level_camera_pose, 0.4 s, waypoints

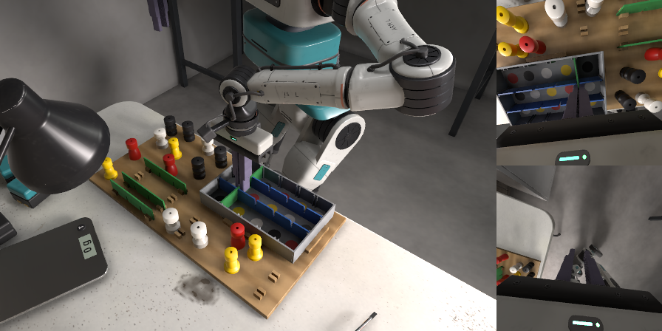R -265 459 1111, 0 100 0, 46 0 89, 24. L -18 622 599, 0 100 0, -77 0 64, 2. Base. Camera 669, -1 68 73, 100 1 0
R434615528500600500546500589024 L495655400500600500423500564002 B500500500

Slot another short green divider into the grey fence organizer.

L495654400500600500423500564013
